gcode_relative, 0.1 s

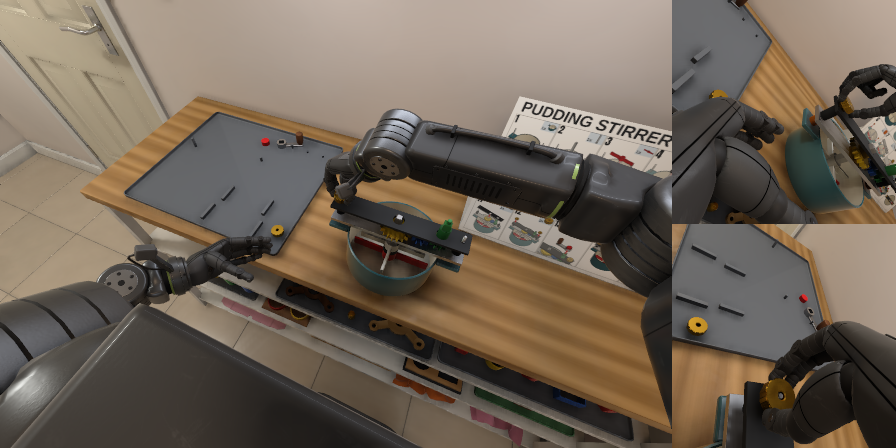R 469 178 158, -1 0 -100, 50 87 -1, 19, tips 10 24 104, 20 54 105, 6 57 105, -9 34 52, -18 33 47. L 299 266 126, 29 -96 -3, -89 -29 36, 81, tips 13 10 103, 18 -89 104, 3 -90 105, -11 -90 102, -24 -88 86. Base. Camera 118 32 588, 54 24 -81, 41 -91 0

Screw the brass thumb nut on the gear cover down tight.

T1 G91 G1 X0.7 Y-0.2 Z-0.2 A-0.2 B0.1 C-9.6 S2.4
T1 M100 (thumb) 0.7 1.4 -0.7
T1 M100 (middle) -0.1 -1.2 -0.4
